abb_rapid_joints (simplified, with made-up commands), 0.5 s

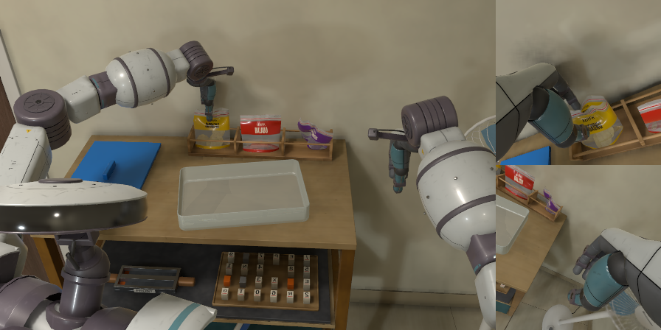R joints 141 73 -84 104 -93 74 -160, 740 -424 228, 0 0 -100, 98 20 0, 31, tips 22 32 153, 30 84 155, 6 83 154. L joints 140 26 -102 60 73 -73 62, 1029 207 139, -3 -1 -100, -91 -41 3, 20, tips 22 -30 153, 23 -86 155, 9 -54 90. Torso joints 284. Camera -256 -485 947, 75 33 -58, 38 -93 -4
T_ROB_R: MoveAbsJ [141.4,73.5,-83.9,103.8,-92.8,74.3,-159.7], v10, fine, tool0;
T_ROB_R: g_MoveTo 30.6;
T_ROB_R: Set_thumb [21.7,32.5,153.5];
T_ROB_R: Set_index [30.1,83.6,154.7];
T_ROB_R: Set_middle [5.7,83.4,154.3];
T_ROB_L: MoveAbsJ [139.8,26.1,-102.3,60.0,73.4,-72.9,61.5], v10, fine, tool0;
T_ROB_L: g_MoveTo 19.9;
T_ROB_L: Set_thumb [21.6,-29.9,153.3];
T_ROB_L: Set_index [22.7,-86.1,155.1];
T_ROB_L: Set_middle [8.8,-54.3,89.9];
Set_torso [283.6];

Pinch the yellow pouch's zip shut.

T_ROB_R: MoveAbsJ [141.2,73.5,-84.1,103.9,-92.8,74.1,-159.8], v10, fine, tool0;
T_ROB_R: g_MoveTo 30.8;
T_ROB_R: Set_thumb [21.6,32.7,153.4];
T_ROB_R: Set_index [30.1,83.7,154.7];
T_ROB_R: Set_middle [5.7,83.4,154.2];
T_ROB_L: MoveAbsJ [139.7,24.8,-103.0,58.9,74.0,-72.5,61.7], v20, fine, tool0;
T_ROB_L: g_MoveTo 21.9;
T_ROB_L: Set_thumb [21.6,-28.0,153.2];
T_ROB_L: Set_index [22.6,-87.6,154.9];
T_ROB_L: Set_middle [8.8,-54.1,92.0];
Set_torso [286.0];
